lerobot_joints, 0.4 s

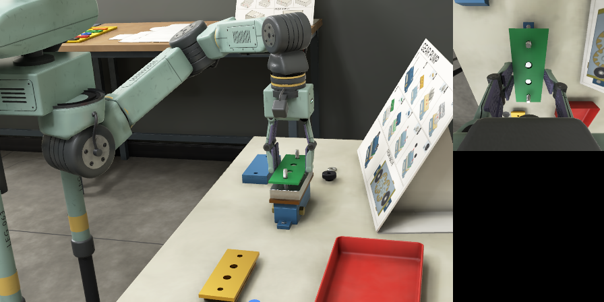R joints -68 112 72 109 63 99 44, 649 59 961, 0 0 -100, 100 0 0, 55. Torso joints 574. Base. Camera 920 -1076 1406, -31 89 -34, 95 31 -7
{"j1.pos": -67.8, "j2.pos": 111.8, "j3.pos": 72.2, "j4.pos": 108.6, "j5.pos": 63.4, "j6.pos": 98.6, "j7.pos": 43.5, "grip.pos": 46, "t1.pos": 574.5, "forward.pos": 0.0, "left.pos": 0.0, "turn_left.pos": 0.0}

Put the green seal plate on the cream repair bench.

{"j1.pos": -67.7, "j2.pos": 112.4, "j3.pos": 71.4, "j4.pos": 107.7, "j5.pos": 62.6, "j6.pos": 99.4, "j7.pos": 43.7, "grip.pos": 38, "t1.pos": 574.6, "forward.pos": -0.1, "left.pos": 0.0, "turn_left.pos": 0.0}
